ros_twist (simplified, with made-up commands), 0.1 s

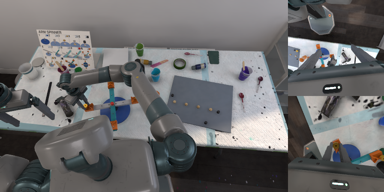R 538 199 131, 0 0 -100, 78 -63 0, 27. L 303 277 485, 0 0 -100, 0 100 0, 128. Base. Camera -55 -139 1098, 51 -3 -86, -18 -98 -7

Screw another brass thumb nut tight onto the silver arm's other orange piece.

right_twist: {linear: {x: 0.000, y: 0.000, z: 0.000}, angular: {x: 0.00, y: 0.00, z: -2.11}}
right_gripper: {position: 0.000}
left_twist: {linear: {x: 0.000, y: 0.000, z: 0.000}, angular: {x: 0.00, y: 0.00, z: 0.00}}
left_gripper: {position: 0.128}
cmd_vel: {linear: {x: 0.000, y: 0.000}, angular: {z: 0.00}}
